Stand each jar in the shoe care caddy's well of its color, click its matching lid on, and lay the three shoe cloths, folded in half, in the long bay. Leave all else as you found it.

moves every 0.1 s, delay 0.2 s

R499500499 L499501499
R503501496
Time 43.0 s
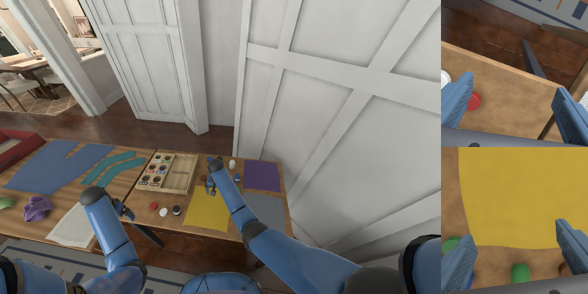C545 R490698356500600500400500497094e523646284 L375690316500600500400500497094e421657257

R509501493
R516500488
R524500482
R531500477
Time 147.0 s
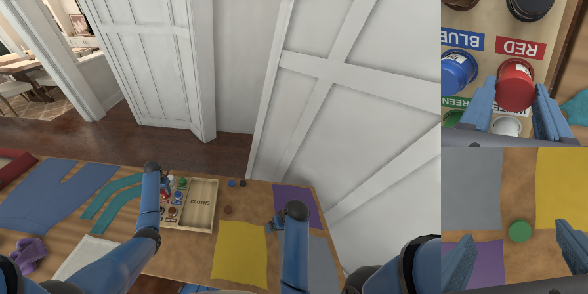C545 R565695302500600500400500497094e545659225 L414704358500600501401500515043e431649278

L500500499
L500497499
L500495499
L500494499
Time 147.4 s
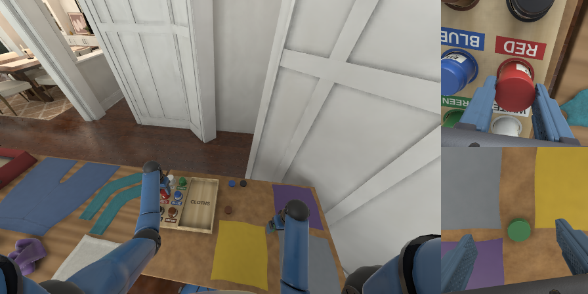C545 R565694301500600500400500497094e546659224 L414704356500600500401500515043e432649275

hold
hold
hold
L500502498
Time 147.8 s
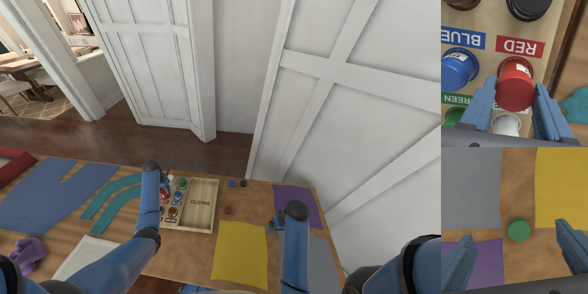C545 R565694301500600500400500497094e546659224 L414702357500600500401500515043e432649276

L500504498
L500504498
L500503498500500500515
L501502498
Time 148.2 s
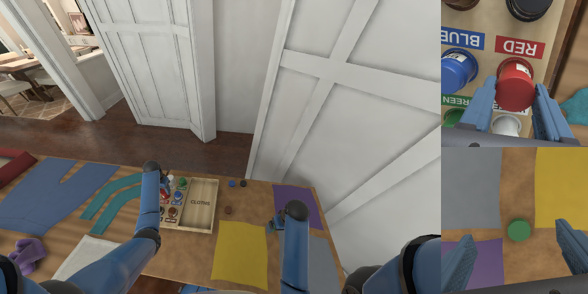C545 R565694301500600500400500497094e546659224 L414703357500600500401500515043e432649275

hold
hold
L500501499
hold
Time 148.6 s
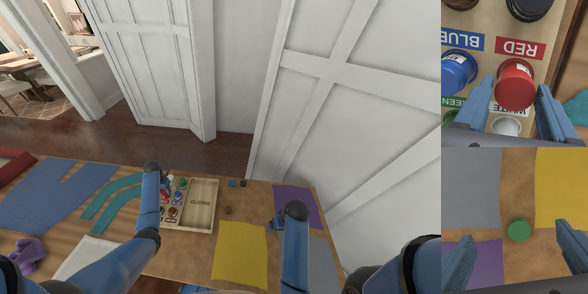C545 R565695301500600500400500497094e546659224 L414704357500600500401500515050e432649276

hold
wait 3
L500499498
hold
hold
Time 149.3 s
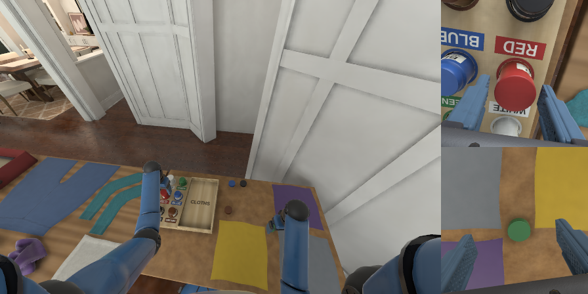C545 R565695301500600500400500497094e546659224 L414704357500600500401500515058e432649276

hold
L501494498
L503487498
L510483497
L520483494500500500504
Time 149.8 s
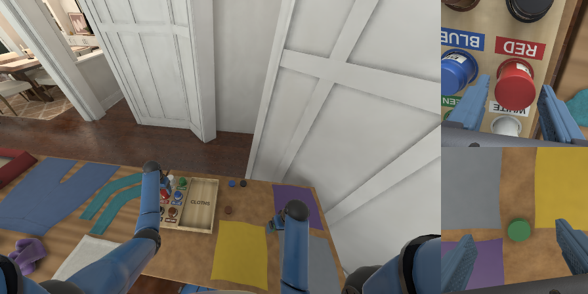C545 R565695301500600500400500497094e546659224 L414704357500600500401500515058e432649276

L533489491
L543496489
L548500489
L550501488
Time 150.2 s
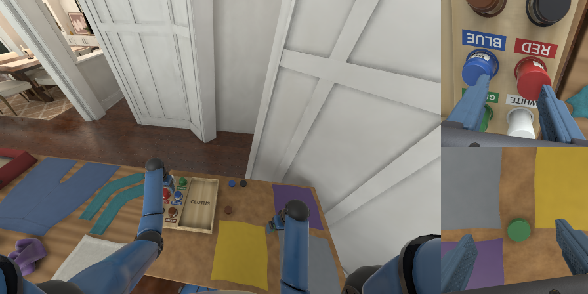C545 R565695301500600500400500497094e546659224 L423696355500600500401500515061e435651273

L551501488
L551501488
L550501488
L550500488
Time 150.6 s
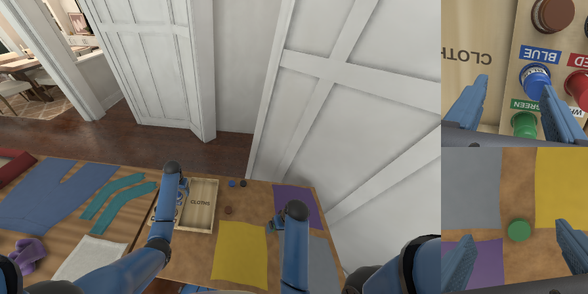C545 R565695301500600500400500497094e546659224 L445696350500600500401500515062e442653268

L551500488500500500500
L551501488
L550501488
L551500489
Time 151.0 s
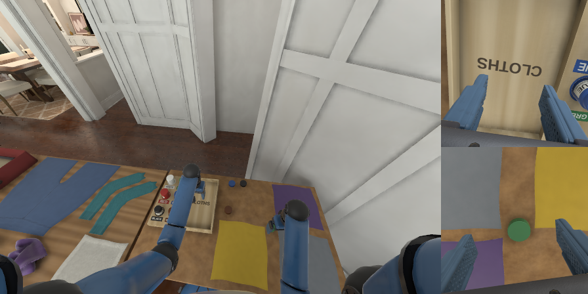C545 R565695301500600500400500497094e546659224 L467696345499600500401499515062e449654266

L551500489
L550501488
L548506488
L544514489
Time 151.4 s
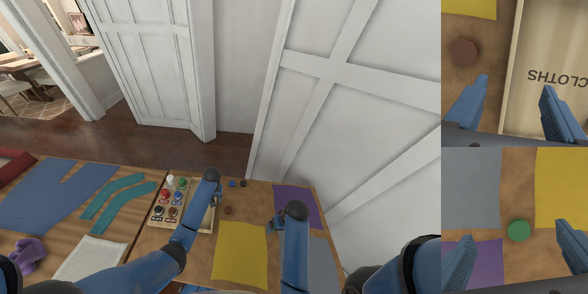C545 R565695301500600500400500497094e546659224 L490696340499600500401499515062e457653266

L529528493
L513539496
L503540498
L499534498
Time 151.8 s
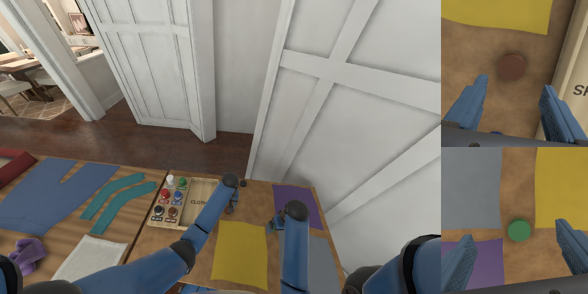C545 R565695301500600500400500497094e546659224 L507701336499600500401499515062e464651267

L498525499
L499517499
L500508498
L500502498
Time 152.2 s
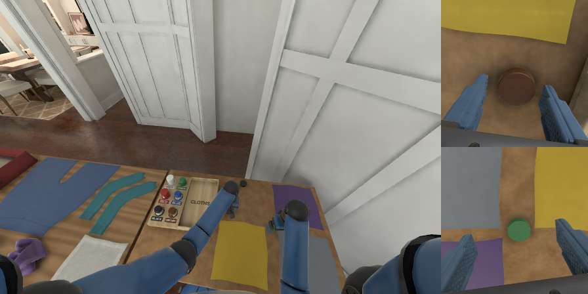C545 R565695301500600500400500497094e546659224 L509718336500600500401500515062e464651267

hold
L499500499500500500460
L499500499500500500460
L500500499500500500460
